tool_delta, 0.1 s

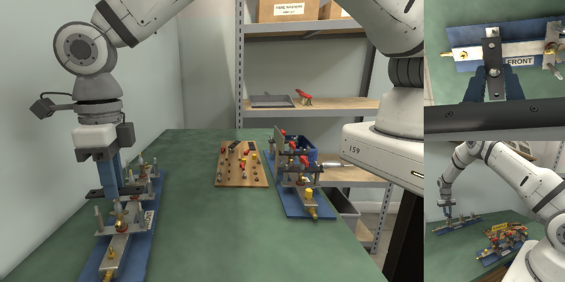R -179 195 348, 0 100 0, -11 0 99, 23. Base. Camera 320, -1 31 95, 100 3 0

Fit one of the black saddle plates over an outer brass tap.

R502500503500500500477 B500500500
